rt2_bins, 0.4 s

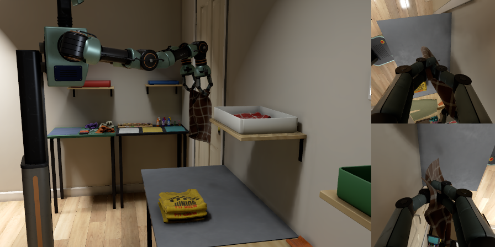R 734 -77 1262, 20 4 -98, -97 14 -19, 0, tips 0 -2 145, 12 4 146, -12 4 148. L 732 108 1262, 15 -13 -98, 92 -34 19, 0, tips 0 1 144, 12 -2 146, -12 -2 146. Base. Camera -34 -1642 1413, 38 91 -18, 92 -38 1

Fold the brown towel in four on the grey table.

0 127 127 128 128 128 128 255 128 128 128 128 128 128 128 128 128 127 128 128 128 128 128 255 128 128 128 128 128 128 128 128 128 128 128 128
